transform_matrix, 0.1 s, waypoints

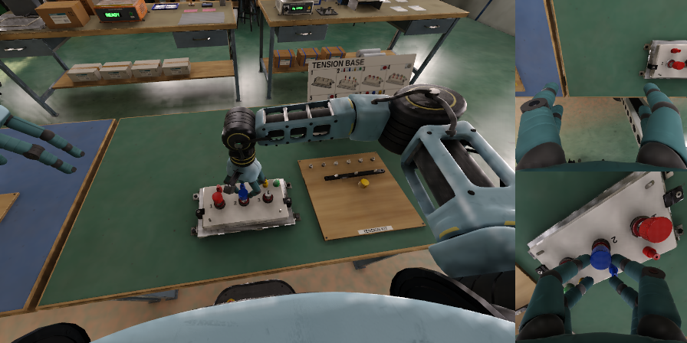R 407 -11 97, -1 0 -100, 47 88 0, 25, tips 18 -20 131, 19 21 132, -19 19 131, -19 -19 131. L 378 362 310, 0 0 -100, 0 -100 0, 112, tips 19 66 131, 19 -66 131, -19 -66 131, -19 66 131. Base. Camera 125 -8 570, 57 -8 -82, -13 -99 0
right matrix: -0.881 0.474 -0.006 0.407 0.474 0.881 -0.001 -0.011 0.005 -0.004 -1.000 0.097; gripper: 0.025; thumb: 0.018 -0.020 0.131; index: 0.019 0.021 0.132; middle: -0.019 0.019 0.131; ring: -0.019 -0.019 0.131
left matrix: 1.000 0.000 -0.002 0.378 0.000 -1.000 0.000 0.362 -0.002 0.000 -1.000 0.310; gripper: 0.112; thumb: 0.019 0.066 0.131; index: 0.019 -0.066 0.131; middle: -0.019 -0.066 0.131; ring: -0.019 0.066 0.131
base: 0.000 0.000 0.000

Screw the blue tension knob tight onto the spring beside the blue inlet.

right matrix: -0.877 0.480 -0.005 0.407 0.480 0.877 -0.005 -0.011 0.002 -0.007 -1.000 0.096; gripper: 0.008; thumb: 0.018 -0.008 0.126; index: 0.019 0.002 0.123; middle: -0.019 0.002 0.124; ring: -0.019 -0.002 0.124
left matrix: 1.000 0.000 -0.001 0.378 0.000 -1.000 0.001 0.362 -0.001 -0.001 -1.000 0.310
base: 0.000 -0.001 0.000
